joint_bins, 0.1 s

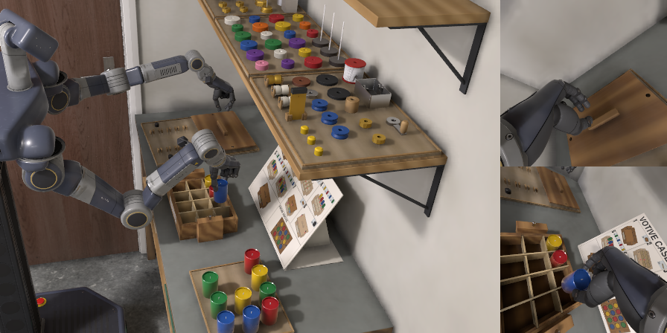R joints -5 55 7 79 21 -106 -37, 588 -116 974, 0 -1 -100, 68 73 -1, 26, tips 16 19 124, 16 73 125, 7 45 62, -10 42 56, -22 42 51. L joints 39 81 -61 38 61 -62 -1, 710 421 949, 0 0 -100, -100 -9 0, 16, tips 15 -32 124, 23 -63 125, 6 -62 125, -10 -40 66, -21 -39 60. Torso joints 535. Base. Camera 269 -1533 2026, 23 80 -56, 97 -24 5

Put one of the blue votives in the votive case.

126 126 127 127 127 132 129 28 128 128 128 128 128 128 128 128 128 128 128 128 128 128 128 128 128 128 128 128 128 128 42 128 128 128 128 128 128 128 128 128 128 128 128 128 128 128 128 128 128 128
